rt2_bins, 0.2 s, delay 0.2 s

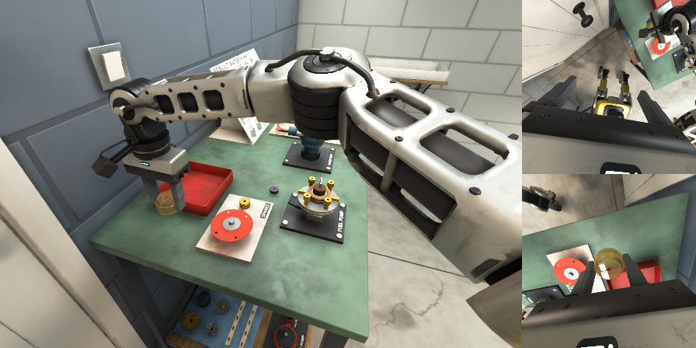R 542 -21 117, 0 0 -100, 70 72 0, 49. L 380 136 457, 0 0 -100, 0 -100 0, 110. Base. Head -25 36. Camera 119 -36 459, 73 -34 -59, -42 -91 0

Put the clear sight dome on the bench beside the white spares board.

0 128 128 104 128 128 128 146 128 128 128 128 128 128 0 128 128 128 128 128
